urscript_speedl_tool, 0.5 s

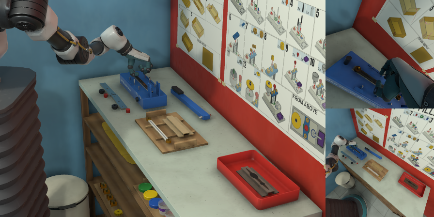R -88 784 2019, 9 100 -1, 92 -8 39, 8, tips 18 31 107, 18 64 108, 6 44 74, -10 40 66, -21 39 60. Base. Camera 859, 0 42 91, 100 0 0

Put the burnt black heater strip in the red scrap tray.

speedl(in_tool([-0.003, -0.006, 0.037, -0.02, 0.00, 0.02]), a=5)
rq_move(232)
set_thumb([0.000, 0.000, 0.000])
set_index([0.000, 0.000, 0.000])
set_middle([0.000, 0.000, 0.000])
set_ring([0.000, 0.000, 0.000])
set_little([0.000, 0.000, 0.000])
set_base([0.000, 0.000, 0.000])
